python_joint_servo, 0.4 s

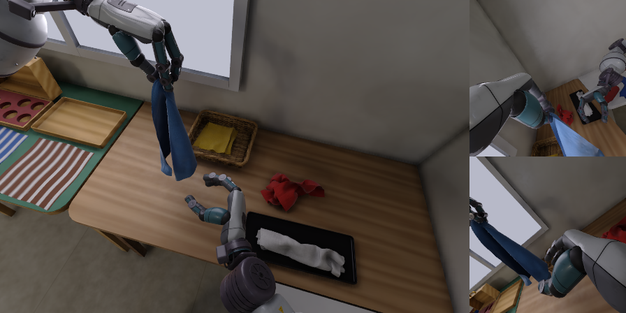R joints 78 59 -66 128 13 -26 135, 660 -21 235, 14 95 -29, 99 -15 0, 49, tips 21 23 154, 30 93 155, 6 93 155. L joints 107 45 -48 95 107 -73 -18, 747 109 463, 3 -32 -95, -35 89 -31, 0, tips 19 -49 154, 31 -64 155, 6 -59 154. Torso joints 410. Base. Camera 441 -191 777, 54 22 -81, 46 -89 7
right.servo_j([1.355, 1.028, -1.160, 2.236, 0.221, -0.454, 2.355])
right.gripper.move(0.049)
right.move_thumb(0.021, 0.023, 0.154)
right.move_index(0.030, 0.093, 0.155)
right.move_middle(0.006, 0.093, 0.155)
left.servo_j([1.867, 0.777, -0.840, 1.665, 1.860, -1.277, -0.321])
left.gripper.move(0.000)
left.move_thumb(0.019, -0.049, 0.154)
left.move_index(0.031, -0.064, 0.155)
left.move_middle(0.006, -0.059, 0.154)
torso.move(0.410)
base.move(0.000, 0.000, 0.000)

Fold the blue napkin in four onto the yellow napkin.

right.gripper.move(0.050)
right.move_index(0.030, 0.094, 0.155)
left.move_thumb(0.023, -0.067, 0.148)
left.move_index(0.029, -0.051, 0.151)
left.move_middle(0.006, -0.056, 0.152)
